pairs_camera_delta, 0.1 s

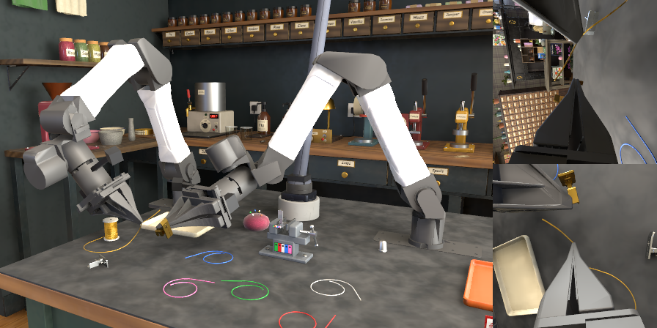R -206 104 831, 58 81 6, -52 43 -74, 0. L -154 114 808, -64 45 -62, 29 89 35, 1. Camera 1179, 0 -98 -18

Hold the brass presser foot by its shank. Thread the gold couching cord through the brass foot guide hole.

R: position x=+0 y=+0 z=-2 rotation rx=+0.1 ry=+1.4 rz=-0.2 | L: position x=-1 y=+0 z=+0 rotation rx=+0.0 ry=-0.5 rz=+0.3 grip=-1
